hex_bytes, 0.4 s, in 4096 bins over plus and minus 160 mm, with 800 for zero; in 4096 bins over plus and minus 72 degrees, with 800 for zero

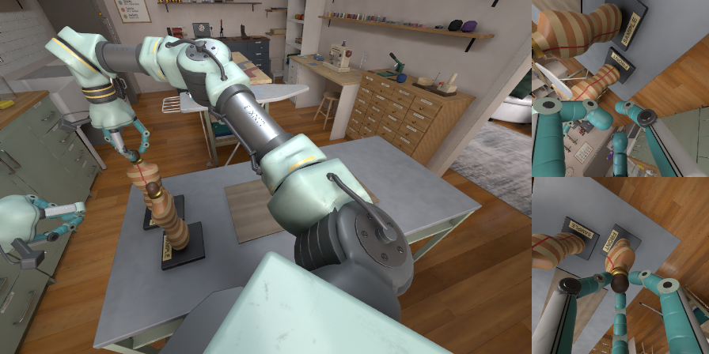R -376 322 458, 0 100 0, -32 0 95, 27, tips 0 -22 146, 19 11 147, -19 11 147. L -419 360 256, 10 77 63, -12 64 -76, 9, tips 0 0 147, 17 -9 108, -16 -10 108. Base. Head -59 42. Camera 603, 0 67 74, 100 0 0

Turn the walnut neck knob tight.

8008057FD800800800F368008107CF7C27CE7B883D7D77B78008017FF800800800EEB800800800800800800800800800800800800800800
